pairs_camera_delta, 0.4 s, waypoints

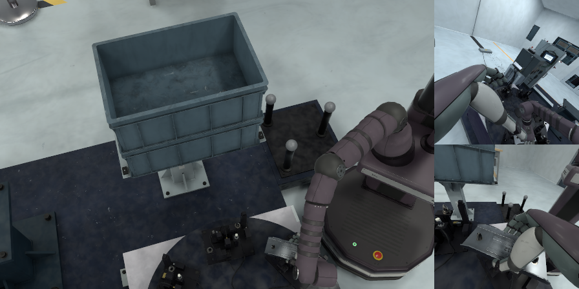R 284 412 1699, -39 34 85, 28 -84 47, 64, tips 16 3 140, 21 82 140, 4 82 140, -12 82 135, -28 81 121. L 662 288 1267, -87 10 48, 16 -86 48, 114, tips 15 24 137, 21 -109 141, 4 -109 141, -13 -110 136, -28 -111 118. Camera 1728, -2 -51 -86

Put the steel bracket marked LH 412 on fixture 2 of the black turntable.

R: position x=+0 y=-1 z=+0 rotation rx=+0.0 ry=+0.1 rz=-0.1 grip=+1 thumb thumb_x=+0 thumb_y=-2 thumb_z=+0 index index_x=+0 index_y=+2 index_z=+0 middle middle_x=+0 middle_y=+2 middle_z=+0 ring ring_x=+0 ring_y=+2 ring_z=+0 little little_x=+0 little_y=+3 little_z=+0 | L: position x=+0 y=+0 z=+0 rotation rx=-0.1 ry=+0.0 rz=+0.0
